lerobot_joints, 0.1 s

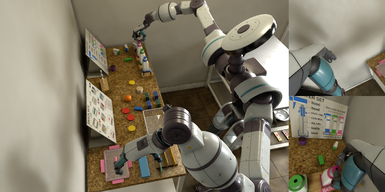R joints 52 103 -72 70 125 -33 -5, 402 -966 196, 1 18 -98, 80 -60 -10, 9, tips 25 36 134, 27 75 136, 9 56 79. L joints 96 60 -37 97 71 -105 25, 663 447 633, 0 0 -100, -100 0 0, 119, tips 21 14 152, 30 -130 154, 6 -130 154. Torso joints 540. Base. Camera 707 831 1398, -12 -67 -73, -98 21 -3
{"right_j1.pos": 52.0, "right_j2.pos": 103.2, "right_j3.pos": -71.7, "right_j4.pos": 69.9, "right_j5.pos": 125.0, "right_j6.pos": -33.3, "right_j7.pos": -5.1, "right_grip.pos": 7, "right_thumb_x.pos": 24.8, "right_thumb_y.pos": 36.1, "right_thumb_z.pos": 133.8, "right_index_x.pos": 26.7, "right_index_y.pos": 75.0, "right_index_z.pos": 135.6, "right_middle_x.pos": 8.7, "right_middle_y.pos": 55.5, "right_middle_z.pos": 79.1, "left_j1.pos": 96.4, "left_j2.pos": 60.1, "left_j3.pos": -36.9, "left_j4.pos": 97.1, "left_j5.pos": 70.9, "left_j6.pos": -104.9, "left_j7.pos": 24.6, "left_grip.pos": 100, "left_thumb_x.pos": 21.4, "left_thumb_y.pos": 13.5, "left_thumb_z.pos": 151.9, "left_index_x.pos": 29.9, "left_index_y.pos": -129.6, "left_index_z.pos": 153.6, "left_middle_x.pos": 5.8, "left_middle_y.pos": -130.1, "left_middle_z.pos": 154.5, "t1.pos": 540.1, "forward.pos": 0.0, "left.pos": 0.0, "turn_left.pos": 0.0}

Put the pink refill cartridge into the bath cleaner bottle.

{"right_j1.pos": 52.0, "right_j2.pos": 102.9, "right_j3.pos": -71.9, "right_j4.pos": 69.7, "right_j5.pos": 125.1, "right_j6.pos": -32.9, "right_j7.pos": -5.2, "right_grip.pos": 0, "right_thumb_x.pos": 26.0, "right_thumb_y.pos": 43.0, "right_thumb_z.pos": 130.9, "right_index_x.pos": 27.4, "right_index_y.pos": 69.8, "right_index_z.pos": 133.8, "right_middle_x.pos": 8.7, "right_middle_y.pos": 55.5, "right_middle_z.pos": 79.0, "left_j1.pos": 96.4, "left_j2.pos": 60.1, "left_j3.pos": -36.9, "left_j4.pos": 97.1, "left_j5.pos": 70.9, "left_j6.pos": -104.9, "left_j7.pos": 24.6, "left_grip.pos": 100, "left_thumb_x.pos": 21.4, "left_thumb_y.pos": 13.5, "left_thumb_z.pos": 151.9, "left_index_x.pos": 29.9, "left_index_y.pos": -129.6, "left_index_z.pos": 153.6, "left_middle_x.pos": 5.8, "left_middle_y.pos": -130.1, "left_middle_z.pos": 154.5, "t1.pos": 540.1, "forward.pos": 0.0, "left.pos": 0.0, "turn_left.pos": 0.0}
